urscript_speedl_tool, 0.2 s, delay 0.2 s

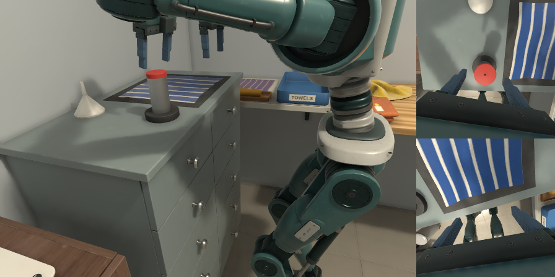R 9 163 955, 0 100 0, 42 0 91, 110. L -150 136 725, -19 98 10, 51 1 86, 82. Base. Camera 1251, -3 47 88, 100 6 0

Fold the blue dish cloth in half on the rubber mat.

speedl(in_tool([0.000, 0.000, 0.000, 0.00, 0.00, 0.00]), a=5) # right
rq_move(0) # right
speedl(in_tool([0.002, 0.000, -0.004, 0.00, 0.00, 0.00]), a=5) # left
rq_move(65) # left
set_base([0.000, 0.000, 0.00])
